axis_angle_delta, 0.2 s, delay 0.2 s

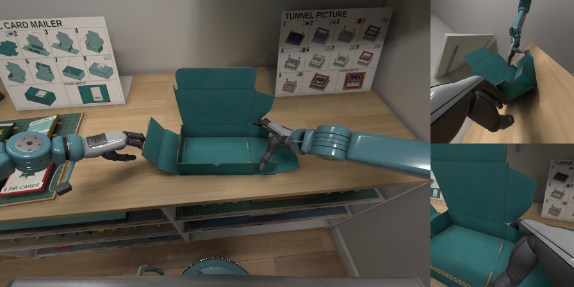R 481 -123 51, -4 59 -80, 100 -1 -6, 96, tips 15 -37 106, 21 130 107, 4 130 108. L 446 228 71, 27 -33 -91, -44 80 -42, 25, tips 15 -27 124, 21 -66 125, 4 -67 125. Base. Head 0 54. Camera 147 0 536, 58 0 -81, 0 -100 0

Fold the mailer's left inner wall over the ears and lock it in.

right position: 0.1 0.0 -0.6; rotation: -0.22 -0.92 -0.31 1.1; thumb: -0.4 0.2 0.1; index: 0.1 -0.2 0.1; middle: 0.0 0.0 0.0
left position: 0.3 -5.9 2.6; rotation: 0.00 -0.38 -0.93 9.1; gripper: 2.5; thumb: 0.0 0.0 0.0; index: 0.0 0.0 0.0; middle: 0.0 0.0 0.0
base: 0.0 0.0 0.0
